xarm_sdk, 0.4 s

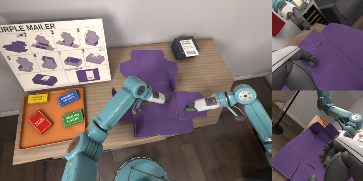R 424 -187 55, 0 21 -98, 0 98 21, 29, tips 16 16 107, 16 78 107, 6 43 74. L 481 -27 16, 2 -3 -100, 1 100 -3, 96, tips 16 10 123, 21 -105 124, 4 -103 125. Base. Camera 261 140 694, 40 -11 -91, -8 -99 8
right.set_servo_cartesian([423.7, -187.4, 55.0, 168.1, 0.1, 179.7])
right.set_gripper_position(259)
right.move_thumb(16.0, 16.4, 106.7)
right.move_index(15.9, 77.9, 107.4)
right.move_middle(6.4, 43.4, 74.2)
left.set_servo_cartesian([481.2, -26.8, 15.6, -178.4, 1.0, 179.6])
left.set_gripper_position(850)
left.move_thumb(15.5, 9.6, 122.7)
left.move_index(21.2, -105.5, 123.9)
left.move_middle(4.4, -103.4, 125.5)
base.move(0.0, 0.0, 0.0)

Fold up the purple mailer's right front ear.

right.set_servo_cartesian([387.3, -194.5, 1.6, 168.0, -0.3, 179.9])
right.move_thumb(15.9, 16.6, 106.1)
right.move_index(15.9, 78.1, 107.4)
right.move_middle(5.9, 43.1, 73.7)
left.set_servo_cartesian([479.0, -23.2, 2.0, -180.1, 0.1, 179.3])
left.set_gripper_position(848)
left.move_thumb(15.4, 6.8, 123.2)
left.move_index(21.3, -105.7, 123.9)
left.move_middle(5.4, -104.0, 127.1)
base.move(0.0, -0.1, 0.0)
